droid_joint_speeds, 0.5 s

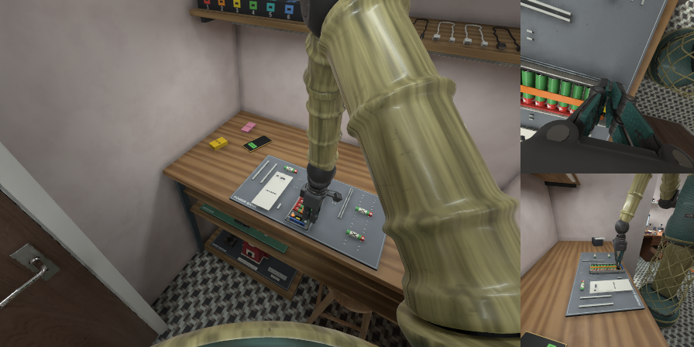R joints 124 -9 -8 112 44 -17 86, 659 -229 65, 0 0 -100, -82 58 1, 8. Torso joints 794. Base. Camera 134 -7 796, 72 -5 -69, -7 -100 0

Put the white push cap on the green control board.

[-0.02, 0.00, 0.00, -0.01, 0.00, 0.01, 0.00, 1.00, 0.000, 0.000, 0.000, 0.000]
